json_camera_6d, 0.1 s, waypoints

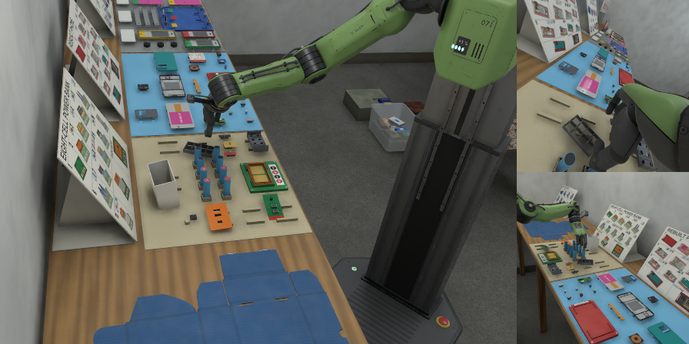R -151 -125 1545, -20 76 61, -11 -64 76, 32, tips 16 15 108, 16 79 109, 7 44 74, -10 41 66. Base. Camera 922, 10 -80 -59
{"arm": {"position": [-0.151, -0.125, 1.545], "rotation": [-0.974, -0.080, -0.211, -0.112, -0.640, 0.760], "gripper": 0.032, "thumb": [0.016, 0.015, 0.108], "index": [0.016, 0.079, 0.109], "middle": [0.007, 0.044, 0.074], "ring": [-0.010, 0.041, 0.066]}, "base": [0.000, 0.000, 0.000]}

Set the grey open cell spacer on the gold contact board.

{"arm": {"position": [-0.170, -0.137, 1.552], "rotation": [-0.968, -0.241, -0.074, 0.092, -0.612, 0.785], "gripper": 0.031, "thumb": [0.015, 0.016, 0.107], "index": [0.016, 0.079, 0.109], "middle": [0.007, 0.044, 0.074], "ring": [-0.010, 0.040, 0.066]}, "base": [0.000, 0.000, 0.000]}
